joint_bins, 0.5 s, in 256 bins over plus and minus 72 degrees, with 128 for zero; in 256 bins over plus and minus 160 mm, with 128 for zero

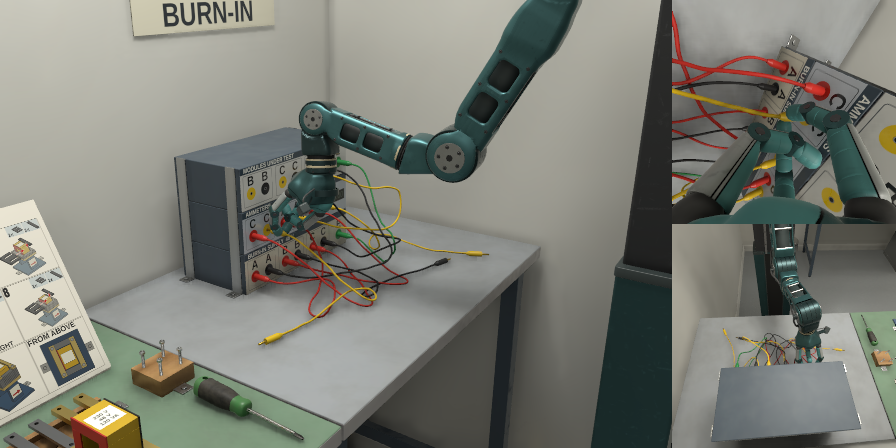R joints -11 21 85 10 -111 14, 560 109 976, 56 11 -82, 83 -9 55, 19, tips 0 30 106, 10 6 150, -11 6 150. Torso joints 836. Base. Camera -256 1079 1441, 55 -77 -34, -82 -58 -1

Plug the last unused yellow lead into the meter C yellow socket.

128 128 127 128 129 128 33 128 128 128 128 128 128 128 128 128 128 128 128 128
